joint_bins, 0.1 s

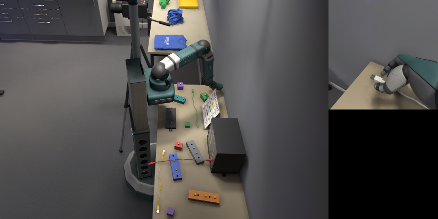R joints -20 72 96 -32 44, 607 235 19, 8 47 -88, 97 -24 -4, 16, tips 15 25 124, 15 69 126, 7 43 74. Torso joints 836. Base. Camera -210 -1198 1423, 17 67 -73, 97 -23 2

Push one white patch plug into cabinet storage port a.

128 128 128 128 128 41 128 128 128 128 128 128 128 128 128 128 128 128 128
